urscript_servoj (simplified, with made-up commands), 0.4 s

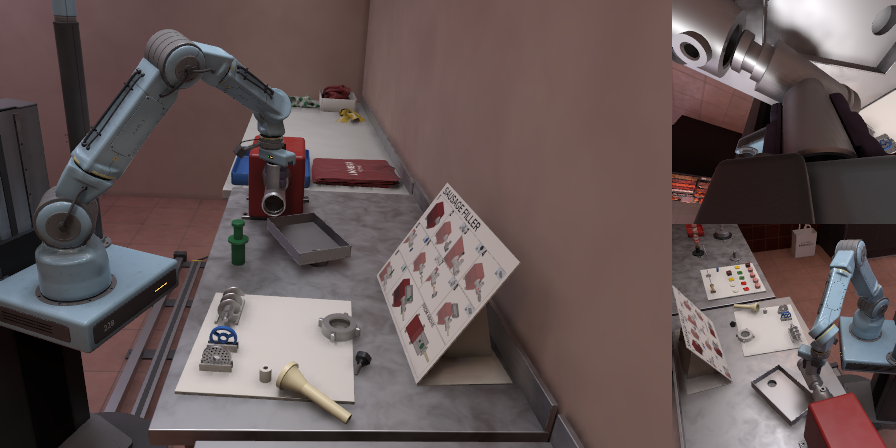R joints -37 32 32 95 -38 70 -12, 325 445 1015, -1 -1 -100, 93 -38 0, 45. Torso joints 501. Base. Camera 926 -817 1487, -28 88 -39, 94 33 7
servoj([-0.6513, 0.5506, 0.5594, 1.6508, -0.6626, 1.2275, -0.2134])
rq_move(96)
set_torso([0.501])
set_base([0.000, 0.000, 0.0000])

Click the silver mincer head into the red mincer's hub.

servoj([-0.7246, 0.5887, 0.5477, 1.5778, -0.6880, 1.2623, -0.1717])
rq_move(130)
set_base([0.000, 0.000, -0.0006])
